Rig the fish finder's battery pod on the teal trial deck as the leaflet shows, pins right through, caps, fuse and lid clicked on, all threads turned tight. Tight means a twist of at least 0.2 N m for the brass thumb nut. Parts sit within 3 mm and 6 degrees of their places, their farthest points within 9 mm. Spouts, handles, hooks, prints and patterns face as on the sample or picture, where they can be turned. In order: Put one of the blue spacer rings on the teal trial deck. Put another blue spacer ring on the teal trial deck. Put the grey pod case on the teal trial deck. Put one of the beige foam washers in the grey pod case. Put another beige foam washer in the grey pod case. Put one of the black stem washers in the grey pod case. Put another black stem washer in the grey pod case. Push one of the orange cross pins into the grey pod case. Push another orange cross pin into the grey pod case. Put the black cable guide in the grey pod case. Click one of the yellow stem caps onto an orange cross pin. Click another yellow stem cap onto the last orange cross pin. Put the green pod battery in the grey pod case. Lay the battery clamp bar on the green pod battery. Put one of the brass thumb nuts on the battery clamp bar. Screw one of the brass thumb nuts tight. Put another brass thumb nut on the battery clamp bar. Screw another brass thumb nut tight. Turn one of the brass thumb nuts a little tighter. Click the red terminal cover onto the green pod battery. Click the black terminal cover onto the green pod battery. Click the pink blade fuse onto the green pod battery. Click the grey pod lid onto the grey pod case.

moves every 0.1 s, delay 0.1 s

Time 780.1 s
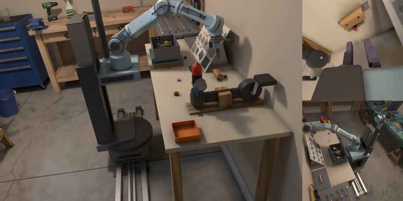C532 R586651588513599496527501596024e515588636

R517540493
R508541496
R502532499
R500522500
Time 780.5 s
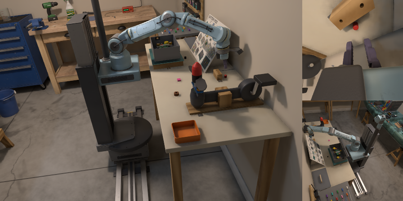C532 R592666586516599495527501596024e518598633

R500510501
hold
R500499500
hold
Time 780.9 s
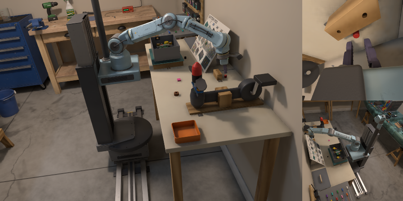C532 R592672586516599495527501596024e519600633

R500501500500499500500
R500508500
R500516499
R500518499
